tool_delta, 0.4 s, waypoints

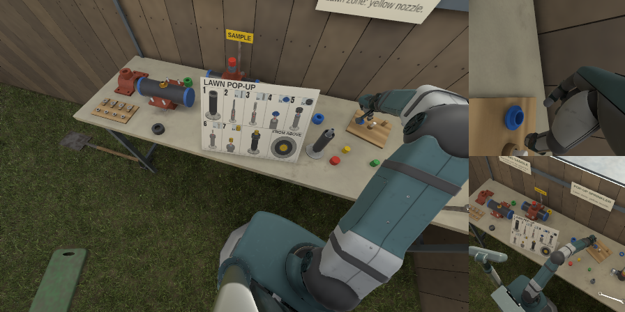R 603 583 544, 55 83 4, -7 0 100, 31, tips 15 14 124, 15 78 125, 6 43 74. Base. Camera 658, 0 88 48, 100 0 0

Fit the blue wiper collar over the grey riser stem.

R494506510500499501499t500500500i500500500m500500500 B500500500
